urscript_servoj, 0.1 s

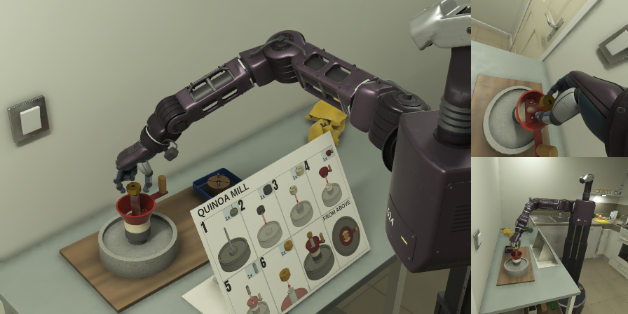R joints 98 70 -123 82 77 -33 31, 537 -435 197, -2 0 -100, 99 -14 -2, 23, tips 13 14 104, 13 64 105, 5 36 62, -8 35 53, -18 33 48. Torso joints 827. Base. Camera 577 884 1175, -16 -81 -57, -98 19 1
servoj([1.7152, 1.2155, -2.1425, 1.4239, 1.3485, -0.5686, 0.5391])
rq_move(181)
set_thumb([0.013, 0.014, 0.104])
set_index([0.013, 0.064, 0.105])
set_middle([0.005, 0.036, 0.062])
set_ring([-0.008, 0.035, 0.053])
set_little([-0.018, 0.033, 0.048])
set_torso([0.827])
set_base([0.000, 0.000, 0.0000])

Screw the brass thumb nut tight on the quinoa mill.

servoj([1.5998, 1.2220, -1.9968, 1.2814, 1.8610, -0.5640, -0.2555])
rq_move(184)
set_thumb([0.013, 0.016, 0.104])
set_index([0.013, 0.062, 0.105])
set_middle([0.005, 0.037, 0.062])
set_ring([-0.008, 0.035, 0.055])
set_little([-0.018, 0.033, 0.049])
set_base([0.000, 0.000, -0.0003])
